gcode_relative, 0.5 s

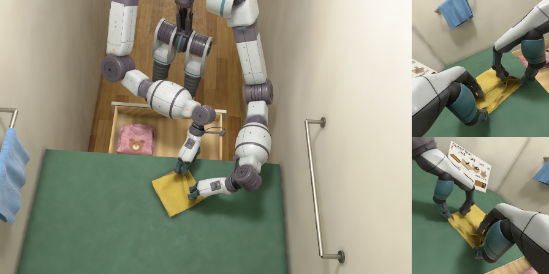R 526 285 842, 21 7 -98, 96 -22 19, 36, tips 21 29 153, 30 86 155, 6 86 154. L 606 380 839, 2 -22 -97, -62 76 -19, 36, tips 21 -29 153, 30 -86 155, 6 -86 154. Base. Camera 1155 445 2385, -46 -8 -88, -38 92 11

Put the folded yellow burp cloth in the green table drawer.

T1 G91 G1 X-12.6 Y9.1 Z11.1 A0.2 B1.7 C0.0 S36.6
T2 G91 G1 X-12.5 Y9.1 Z11.1 A1.2 B0.8 C0.1 S36.9
